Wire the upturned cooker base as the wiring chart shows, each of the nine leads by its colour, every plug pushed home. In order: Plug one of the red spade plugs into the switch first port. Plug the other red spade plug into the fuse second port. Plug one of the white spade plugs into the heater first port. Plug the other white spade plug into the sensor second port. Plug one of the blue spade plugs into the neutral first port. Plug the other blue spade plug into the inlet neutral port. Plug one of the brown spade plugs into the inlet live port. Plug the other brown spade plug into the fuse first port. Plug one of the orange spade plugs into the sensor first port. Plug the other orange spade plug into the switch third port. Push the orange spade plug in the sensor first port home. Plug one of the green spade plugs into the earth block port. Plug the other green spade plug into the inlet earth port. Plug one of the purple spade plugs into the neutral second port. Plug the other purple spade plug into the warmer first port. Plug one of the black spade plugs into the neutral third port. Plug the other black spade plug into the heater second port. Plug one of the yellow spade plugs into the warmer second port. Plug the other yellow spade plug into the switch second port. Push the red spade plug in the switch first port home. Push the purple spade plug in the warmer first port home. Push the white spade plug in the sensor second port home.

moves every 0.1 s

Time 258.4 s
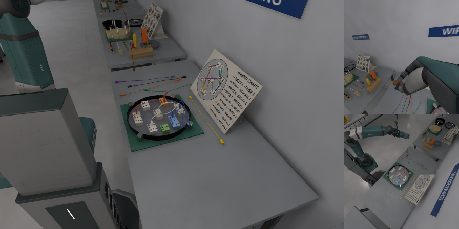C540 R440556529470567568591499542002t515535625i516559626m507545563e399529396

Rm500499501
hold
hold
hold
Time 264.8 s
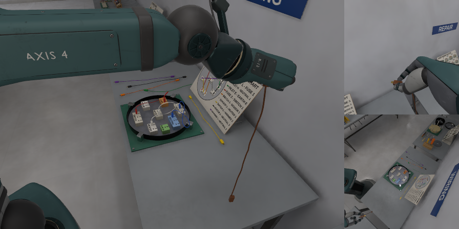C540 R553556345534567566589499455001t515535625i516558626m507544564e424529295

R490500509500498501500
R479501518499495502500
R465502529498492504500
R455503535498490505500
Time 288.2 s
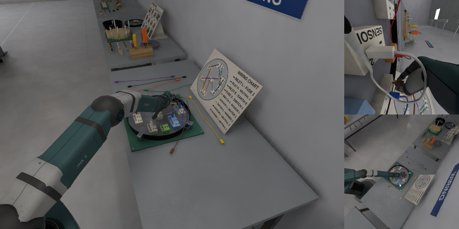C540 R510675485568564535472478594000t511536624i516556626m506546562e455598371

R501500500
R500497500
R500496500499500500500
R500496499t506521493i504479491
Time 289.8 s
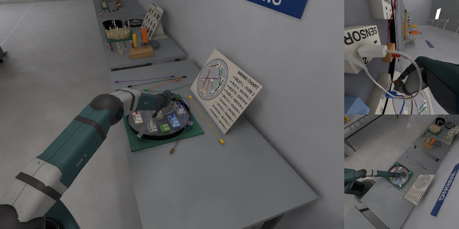C540 R510673485568565535472479594002t513534625i516557626m506545563e454596370

Ri501493498m500499503
Rt502508498i501491497m500499503
Rt502512497i502487496m500500501
Rt503515496i503485495m500501499
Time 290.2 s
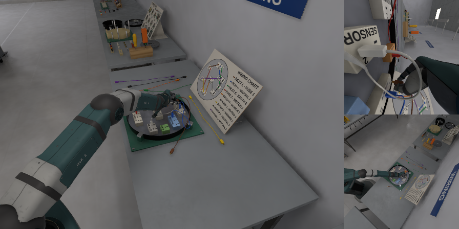C540 R510673485568565535472479594001t514534625i516557626m506544567e454596370

Rm500501498
Rm500501497
hold
hold
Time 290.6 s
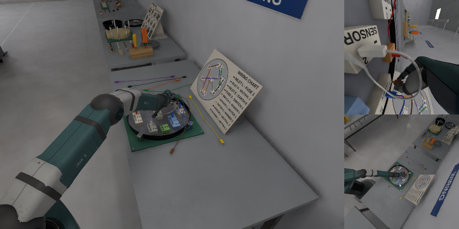C540 R510673485568565535472479594002t514534625i517557626m507545564e454596370

R501502500495497495500
R501505500491494491500
R501505500493495493500
R500504500
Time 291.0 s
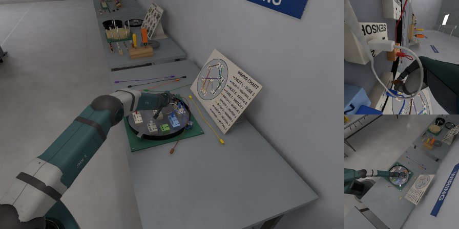C540 R511674485571562533466490593002t514534625i517557626m507545563e454598371

R500502501
R500502502
R500503501
R500503500500500500500
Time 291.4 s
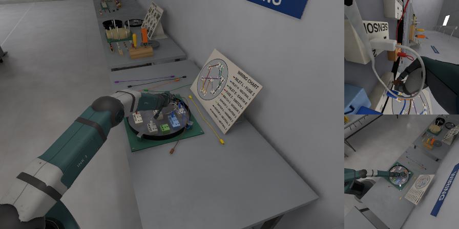C540 R511675485571562533466490593001t513535625i517557626m507545563e454599371

R500503499t503516495i501484494
Rt504518494i502481493
Rt505521492i503479491
Rt505523491i504476489
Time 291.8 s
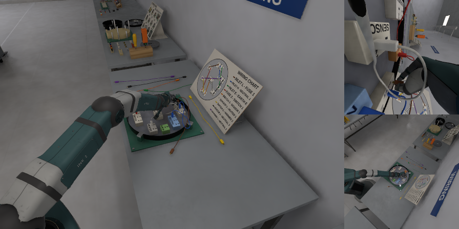C540 R511675485572562533466490593001t512535625i517557626m507545563e454599371

Rt505526490i504474488
Rt506528488i505472486
hold
hold
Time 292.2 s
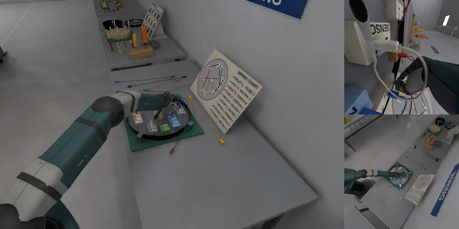C540 R510675485571562533466490593000t511536624i516556626m507545563e454599371

hold
R502501499501501501500t508531486i507468483
R502502498503502502500t508535483i507464480
R502503498505503503500t508536482i508463479
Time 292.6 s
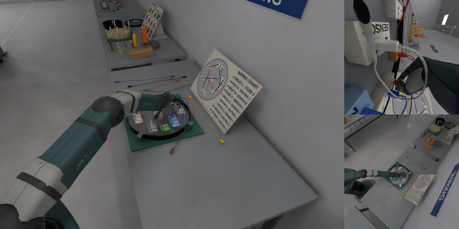C540 R511675485571562534467487593000t511536624i516556626m507545563e454599371

R502505498506503504500
R502507498505503504500
R502508498505503503500
R502509498504502503500
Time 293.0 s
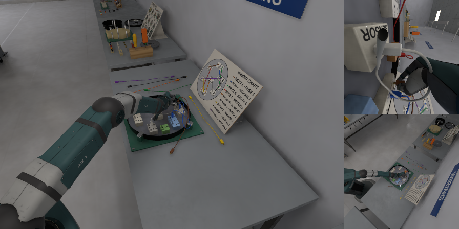C540 R511676485569562536471478593000t508538623i516557626m507545563e455600371

R502510497503502503500
hold
hold
hold
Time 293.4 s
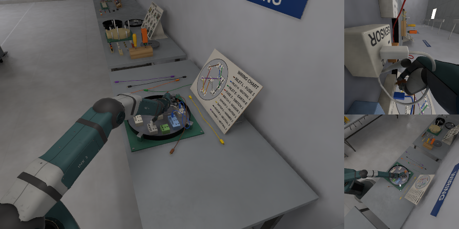C540 R510677485568563537473474593000t504542621i516558627m507545563e455601371

hold
R503504497
hold
hold
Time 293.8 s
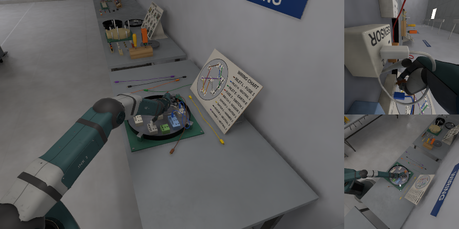C540 R510677485568563537473474593000t503543621i517558627m507545563e455601371

R502503498t514526489i506464481
R502501499t513512496i503479490m500500502
Rt510495502i500497497m500499506
R502500499498500500500t509489503i499504499m500499506
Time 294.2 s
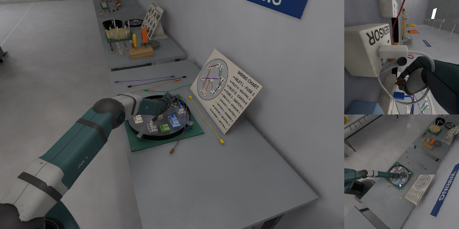C540 R511677485568563537473474593000t505540622i517559626m507545565e455601371

R500496502489498501500t511489503i499504499
R499490505482497502500t510491502i499503499m500500502
R499490504485497502500t508492501i499502499m500500502
Ri499501500m500500502
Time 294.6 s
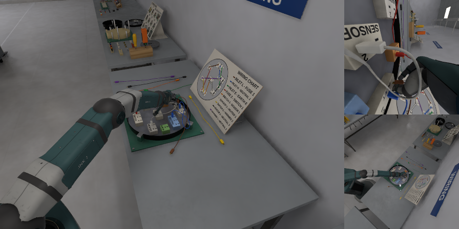C540 R511675486566570527471491595009t518530624i515563625m507544570e455601371

R499499500t499500500m500500502
Rt497502500i500499500m500500502
Rt496503500i500499500
Rm500500502
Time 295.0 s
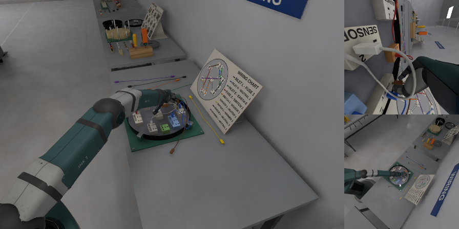C540 R510674486566570527470492595009t516530624i515563625m507544572e455601371

Rt499505500i501496500
hold
Rt500505500i501496500
Rt500501500i499500500
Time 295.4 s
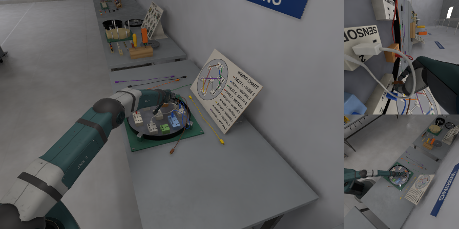C540 R510674486566570527470492595004t515533625i516560625m507544574e455601371

Rt501510497i501491497m500499499
R501500500t502519493i503482493m500500497
Rt503525489i505476489
Rm500500497
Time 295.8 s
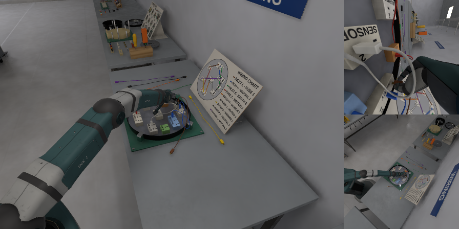C540 R511674486566570527470492595001t515535624i516558625m507544571e455601371

R500500500t503525490m500500497
Rm500500497
R499500501t503525490m500500497
Rm500500497
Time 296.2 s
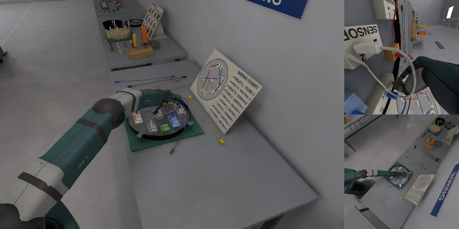C540 R511675486566570527470492595001t515535624i516558624m507544568e455601371

R500500500501500500500t504529487i505474488m500500497
R501502497505502502500t505533484i506471485m500500497
R503504495509504503500t505534483i506470484m500500497
R503506496509505504500i507469483
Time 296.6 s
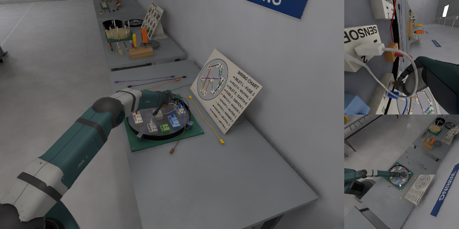C540 R511675485565570529473485595000t515536624i516558625m507544565e455599371

R503507497506504504500m500501498
R502508498504503503500
R502509498504502503500
R502509498
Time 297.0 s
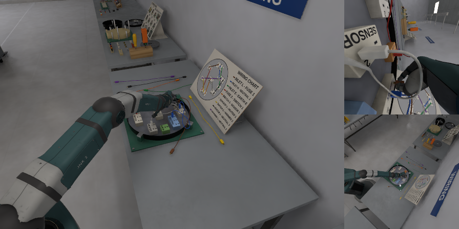C540 R511675485564570533478476595000t512537623i516558625m507545563e455599371

R502508498500501501500
hold
hold
hold
